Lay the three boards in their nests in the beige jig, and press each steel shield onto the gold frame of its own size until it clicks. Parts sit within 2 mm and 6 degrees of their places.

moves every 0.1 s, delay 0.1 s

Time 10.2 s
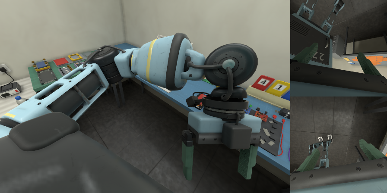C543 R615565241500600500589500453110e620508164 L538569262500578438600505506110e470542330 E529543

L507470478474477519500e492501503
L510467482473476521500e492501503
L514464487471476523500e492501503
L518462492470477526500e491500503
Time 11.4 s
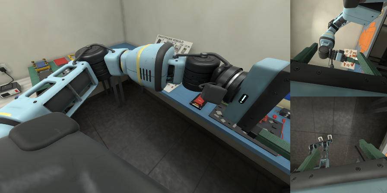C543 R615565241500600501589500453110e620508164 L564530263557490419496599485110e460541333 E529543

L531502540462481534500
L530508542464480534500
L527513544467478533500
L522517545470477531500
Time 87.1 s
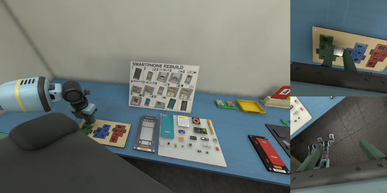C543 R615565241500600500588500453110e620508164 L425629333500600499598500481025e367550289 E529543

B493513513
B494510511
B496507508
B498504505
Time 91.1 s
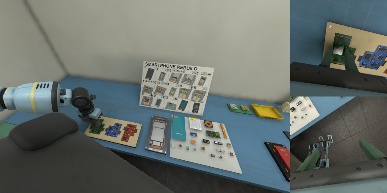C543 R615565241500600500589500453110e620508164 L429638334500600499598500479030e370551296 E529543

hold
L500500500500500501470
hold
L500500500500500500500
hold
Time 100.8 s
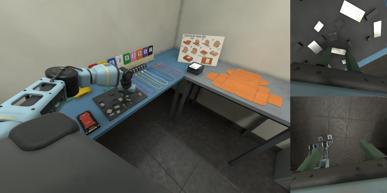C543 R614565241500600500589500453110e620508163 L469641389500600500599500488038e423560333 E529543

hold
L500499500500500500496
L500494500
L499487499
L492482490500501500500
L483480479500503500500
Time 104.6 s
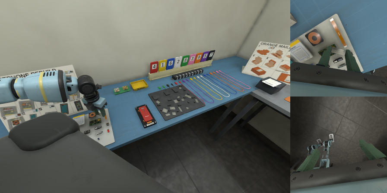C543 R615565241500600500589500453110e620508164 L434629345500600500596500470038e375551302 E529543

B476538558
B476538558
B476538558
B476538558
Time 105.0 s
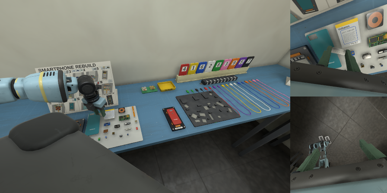C543 R615565241500600500589500453110e620508164 L434629345500600500596500470038e375551302 E529543

B477537558
B477537556
B478536555
B479535553
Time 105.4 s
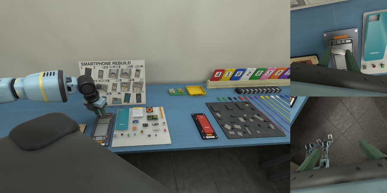C543 R615565241500600500589500453110e620508164 L434629345500600500596500470038e375551302 E529543

B480533551
B480532548
B482530545
B483528542
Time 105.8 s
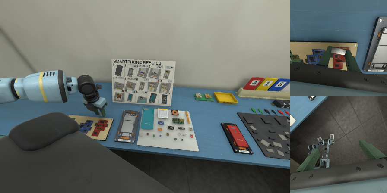C543 R615565241500600500589500453110e620508164 L434629345500600500595500470038e375551302 E529543

B485525539
B486523535
B488520531
B490517526
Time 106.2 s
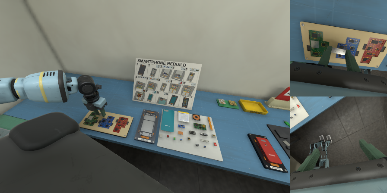C543 R615565241500600500588500453110e620508164 L434629345500600500595500470038e375551302 E529543

B491515522
B493512518
B495509513
B497505508
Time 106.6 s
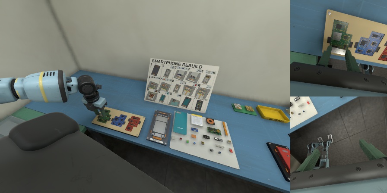C543 R615565241500600500589500453110e620508164 L434629345500600500595500470038e375551302 E529543

hold
hold
hold
hold
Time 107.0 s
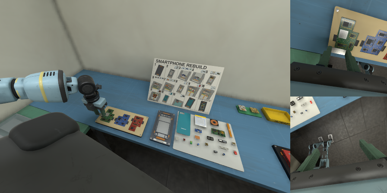C543 R615565241500600500589500453110e620508164 L434629346500600500595500470038e375551302 E529543

hold
L501507499
L503515499
L505519498500501500500
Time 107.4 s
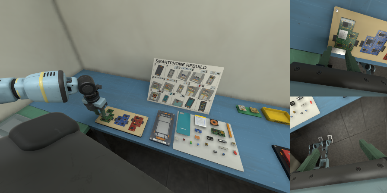C543 R615565241500600500589500453110e620508164 L435630345500600500596500470038e375551303 E529543

L505519498500501500500
L503515499
L501509499
L501504500
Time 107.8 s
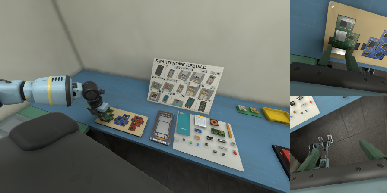C543 R615565241500600500589500453110e620508164 L436637345500600499595500470038e377552305 E529543

L501501500
hold
hold
hold
L500502500499501501500
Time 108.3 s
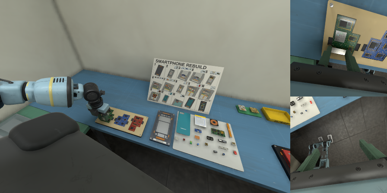C543 R615565241500600500589500453110e620508164 L437638345500600500595500470038e377553306 E529543

L500503499
hold
L500501500
hold
hold
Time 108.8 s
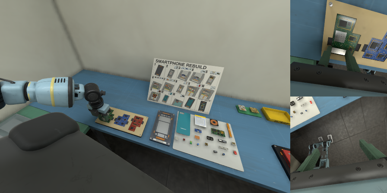C543 R615565241500600500589500453110e620508164 L437639344499600499595501469038e378553306 E529543

L500500500500500500510
L500500500500500500504
hold
hold
hold
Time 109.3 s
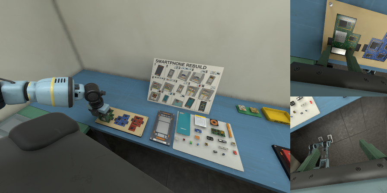C543 R615565241500600500589500453110e620508164 L437639344499600499595501469042e378553306 E529543

L500497500
L500495500
L500496500
hold
hold
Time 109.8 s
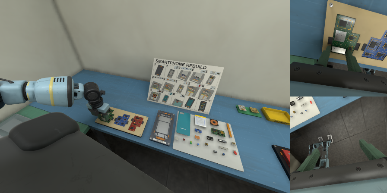C543 R615565241500600500589500453110e620508164 L437638344499600499595500469042e378553306 E529543

L500500500500500500474
hold
hold
hold
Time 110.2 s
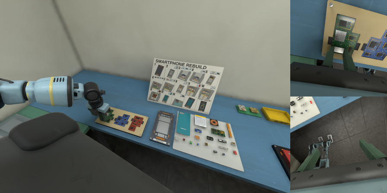C543 R615565241500600500589500453110e620508164 L437638344499600499595500469017e378553306 E529543

hold
L500503500
L500507500
L500510500
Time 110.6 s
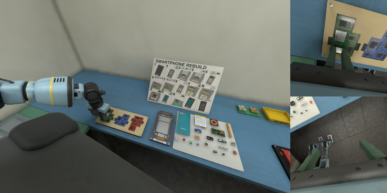C543 R615565241500600500589500453110e620508164 L437639344499600499595501469016e378553306 E529543

L500512500
hold
hold
L499502500
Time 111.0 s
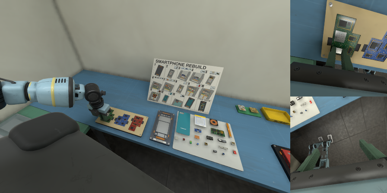C543 R615565241500600501589500453110e620508164 L437639345499600499595501469015e378553307 E529543

L499492500
L501476503
L502465505
L502475504
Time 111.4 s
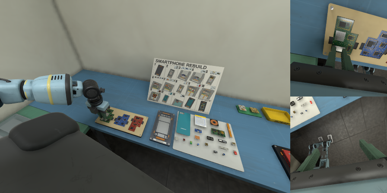C543 R615565241500600500589500453110e620508163 L437633345499600499595500469016e377552305 E529543

hold
hold
hold
hold
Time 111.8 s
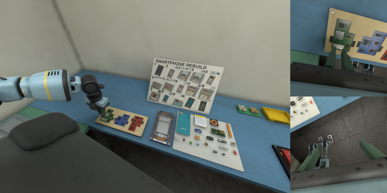C543 R615565241500600500589500453110e620508163 L437629346499600499595500469016e377551305 E529543

B501498498
L500500500 B502495494
B504492489
B505489485
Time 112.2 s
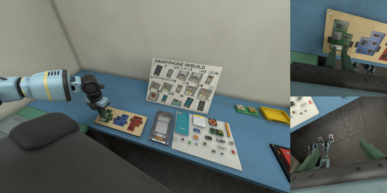C543 R615565241500600500588500453110e620508164 L437629346499600499595500469016e376551304 E529543

B506486481
B508483478
B509480474
B510478470
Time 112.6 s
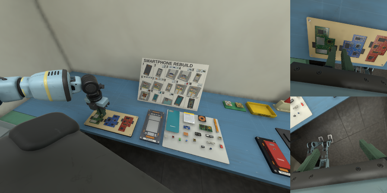C543 R615565241500600500588500453110e620508165 L437629346499600499595500469016e375551304 E529543

B511475466
B513472462
B514470459
B514468457
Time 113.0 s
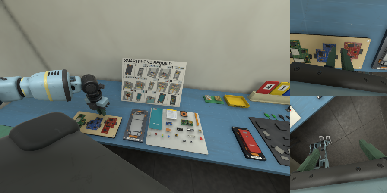C543 R615565241500600501588500453110e619508166 L437629346499600499595500469016e374551303 E529543

B515466455
B515464453
B516463451
B516462449
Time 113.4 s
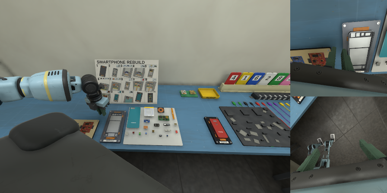C543 R615565241500600500588500453110e619508166 L437629346499600499595500469016e373551303 E529543

B517461447
B517460447
B517459446
B517459446
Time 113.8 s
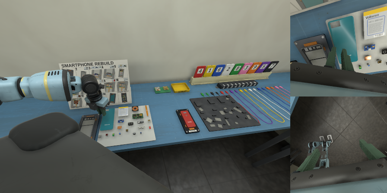C543 R615565241500600500589500453110e619508166 L437629346499600499595500469016e373551303 E529543

B517460446
B517460447
B517461448
B517462449
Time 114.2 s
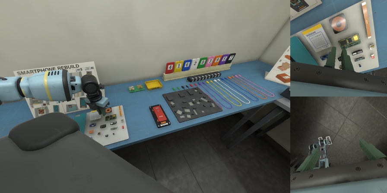C543 R615565241500600501589500453110e619508166 L437629346499600499595500469016e373551303 E529543

B516463450
B515464452
B515466454
B515468456
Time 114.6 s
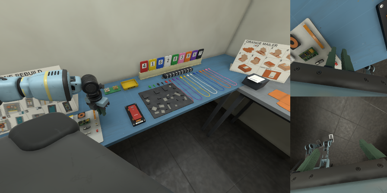C543 R615565241500600501589500453110e619508166 L437629346499600499595501469016e373551303 E529543

B514469459
B512472463
B511474466
B510477469
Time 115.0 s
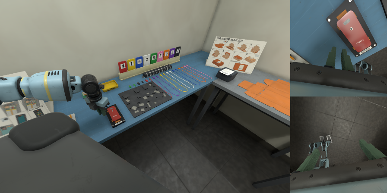C543 R614565241500600500589500453110e619508165 L437628346499600499595501469016e374551303 E529543

B509480472
B508483476
B507485481
B506488485
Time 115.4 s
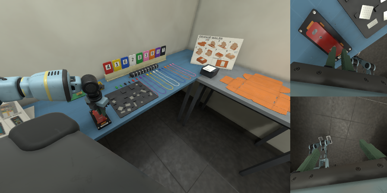C543 R614565241500600500589500453110e619508165 L437629346499600499595501469016e375551304 E529543

B504492489
B502495493
hold
hold
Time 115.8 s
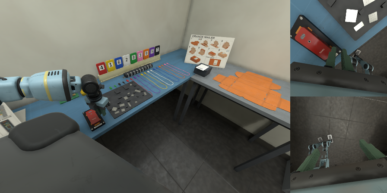C543 R614565241500600500589500453110e620508164 L437629346499600499595501469016e376551305 E529543

hold
hold
hold
hold
hold
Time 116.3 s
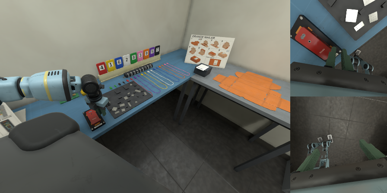C543 R615565241500600500589500453110e620508164 L437629346499600499595500469016e377551305 E529543

L508501507500493500506
L518502514500487500500
L529502522500485500500
L536503528500484500500
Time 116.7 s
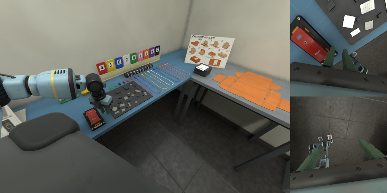C543 R615565241500600500589500453110e620508164 L442629350499600499598501481022e380552309 E529543

L540504532500484500500
L541504533501484500500
L541503532501484500500e542504526
L541503532501484499500e545503524
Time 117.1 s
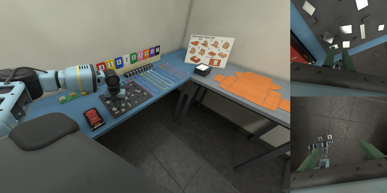C543 R615565241500600500589500453110e620508164 L459631364499600499600501505022e396555322 E529543

L541503533501484499500e547504521
L540504532500485500500
L537507529500485500500
L530511524501485500500
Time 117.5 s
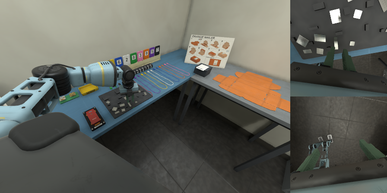C543 R615565241500600500589500453110e620508164 L477632378500600498596501528022e416557331 E529543

L517516514501491500500
L506518506
L500515501
L500510500
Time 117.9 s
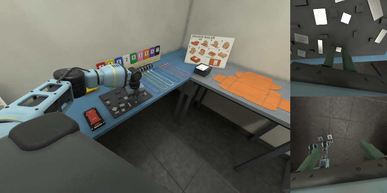C543 R615565241500600500589500453110e620508164 L483639384499600499592501539022e429562333 E529543

L500505500
L500502500
hold
hold
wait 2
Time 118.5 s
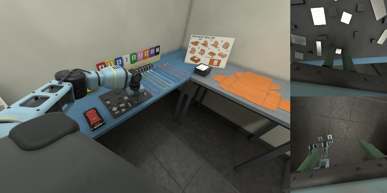C543 R615565241500600500589500453110e620508164 L483641384500600499592501538022e430563333 E529543

L500500500500499500489
hold
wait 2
L500499500
L500494500500500500496
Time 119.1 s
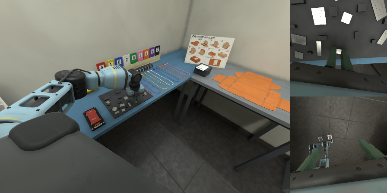C543 R615565241500600500589500453110e620508164 L483641384500600499592501539014e430563333 E529543

L498487499500502500500
L488482494500508500500
L476480487500514500500e467485496
L464484482500516499500e456485491
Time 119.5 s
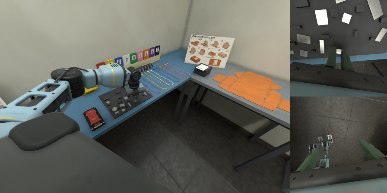C543 R615565241500600500589500453110e620508164 L481636382499600500594501534013e426561333 E529543

L456490477499517500500
L453494476499517500500
L454496475500517500500
L456495476500517500500
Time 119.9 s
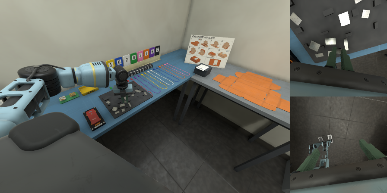C543 R615565241500600500589500453110e620508164 L464631373500600500600500510013e406556327 E529543

L458495478499517500500
L466496483499517500500
L477497488500516501500
L488499494500510501500
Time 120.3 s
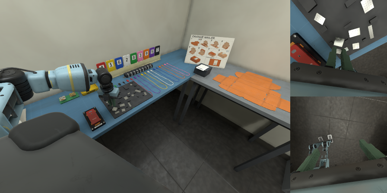C543 R615565241500600500589500453110e620508164 L446629364501600499599499484013e389554317 E529543

L496500498
hold
hold
B499501502
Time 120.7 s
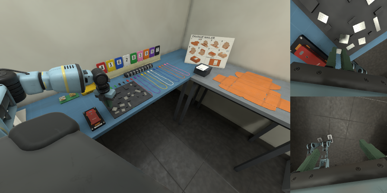C543 R615565241500600500589500453110e620508164 L443629362500600499597500476013e386553315 E529543

B498504509
B495509519
B492514529
B489518539
